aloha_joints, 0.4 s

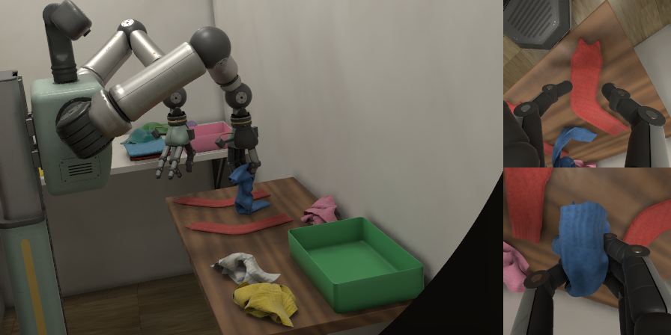R joints 119 8 -117 97 -64 25 60, 513 -11 117, 1 0 -100, -47 88 0, 3, tips 0 -8 143, 23 7 146, 0 13 146, -23 6 146. L joints 128 42 -122 140 -66 14 46, 367 190 107, 0 -1 -100, 72 69 0, 36, tips 0 28 145, 23 -102 129, 0 -26 147, -23 -103 129. Torso joints 647. Base. Camera -3 -1859 686, 27 92 -27, 95 -30 -9
[2.241, 0.742, -2.135, 2.439, -1.149, 0.244, 0.809, 0.28, 0.000, 0.028, 0.145, 0.023, -0.102, 0.129, 0.000, -0.026, 0.147, -0.023, -0.103, 0.129, 2.081, 0.147, -2.050, 1.694, -1.114, 0.444, 1.039, 0.03, 0.000, -0.008, 0.143, 0.023, 0.007, 0.146, 0.000, 0.013, 0.146, -0.023, 0.006, 0.146, 0.647, 0.000, 0.000, 0.000]

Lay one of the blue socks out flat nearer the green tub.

[2.242, 0.742, -2.134, 2.439, -1.150, 0.244, 0.809, 0.28, 0.000, 0.027, 0.145, 0.023, -0.102, 0.129, 0.000, -0.026, 0.147, -0.023, -0.102, 0.130, 2.038, 0.164, -2.022, 1.775, -1.121, 0.370, 1.207, 0.00, 0.000, -0.006, 0.142, 0.023, 0.006, 0.145, 0.000, 0.009, 0.145, -0.023, 0.007, 0.145, 0.647, 0.000, 0.000, 0.000]
